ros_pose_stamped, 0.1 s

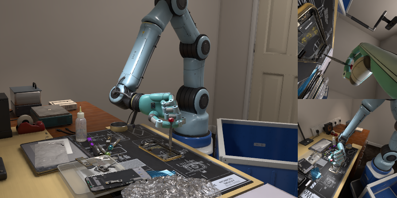R 278 513 110, -41 90 -15, -91 -41 6, 0, tips 22 45 127, 23 64 130, 8 53 75, -12 51 67, -26 49 61. Camera 180 1314 361, 21 -96 -21, -98 -21 2
pose: {position: {x: 0.2780, y: 0.5132, z: 0.1101}, orientation: {x: -0.625, y: 0.427, z: 0.559, w: 0.338}}
gripper: {position: 0.0000}
thumb: {thumb_x: 0.0217, thumb_y: 0.0453, thumb_z: 0.1275}
index: {index_x: 0.0233, index_y: 0.0642, index_z: 0.1297}
middle: {middle_x: 0.0078, middle_y: 0.0532, middle_z: 0.0747}
ring: {ring_x: -0.0117, ring_y: 0.0514, ring_z: 0.0666}
little: {little_x: -0.0259, little_y: 0.0494, little_z: 0.0606}

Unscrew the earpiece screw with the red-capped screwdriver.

pose: {position: {x: 0.2755, y: 0.5124, z: 0.1080}, orientation: {x: -0.661, y: 0.368, z: 0.588, w: 0.285}}
thumb: {thumb_x: 0.0252, thumb_y: 0.0591, thumb_z: 0.1208}
index: {index_x: 0.0252, index_y: 0.0501, index_z: 0.1204}
middle: {middle_x: 0.0078, middle_y: 0.0527, middle_z: 0.0751}
ring: {ring_x: -0.0118, ring_y: 0.0517, ring_z: 0.0662}
little: {little_x: -0.0250, little_y: 0.0485, little_z: 0.0610}
